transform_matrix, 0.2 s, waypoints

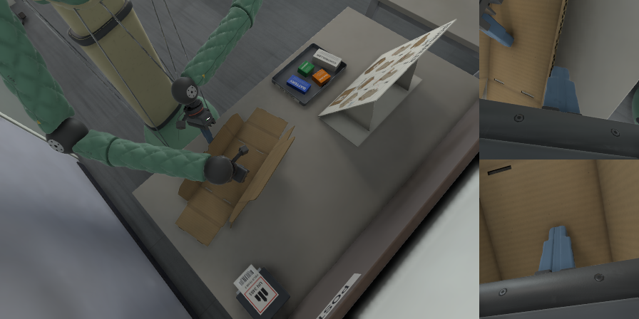R 681 -156 18, -2 42 -91, 100 6 1, 0. L 535 -142 66, 47 -21 -86, -88 -6 -47, 0. Base. Camera 941 -374 929, -29 25 -93, 80 59 -9
right matrix: -0.058 0.998 -0.022 0.681 0.904 0.062 0.424 -0.156 0.425 0.005 -0.905 0.018; gripper: 0.000
left matrix: -0.050 -0.881 0.470 0.535 -0.976 -0.057 -0.210 -0.142 0.212 -0.470 -0.857 0.066; gripper: 0.000
base: 0.000 0.000 0.000

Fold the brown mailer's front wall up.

right matrix: -0.056 0.998 -0.029 0.678 0.905 0.063 0.420 -0.155 0.421 -0.003 -0.907 0.008
left matrix: -0.105 -0.899 0.425 0.578 -0.932 -0.060 -0.358 -0.135 0.347 -0.434 -0.831 0.075; gripper: 0.001
base: 0.000 0.000 0.001
